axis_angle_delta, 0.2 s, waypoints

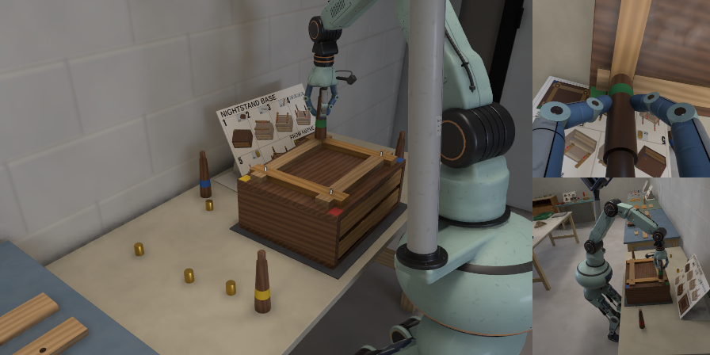R 512 -81 267, 0 0 -100, 5 100 0, 23, tips 0 -20 145, 17 9 146, -16 10 146. Base. Camera -499 819 752, 73 -50 -47, -57 -82 -1

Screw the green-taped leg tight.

position: -0.1 0.0 0.1; rotation: 0.00 0.00 -1.00 30.0; gripper: 2.7; thumb: 0.0 3.2 -2.1; index: -4.1 -2.2 -3.7; middle: 3.8 -2.4 -3.6
base: 0.0 0.0 0.0
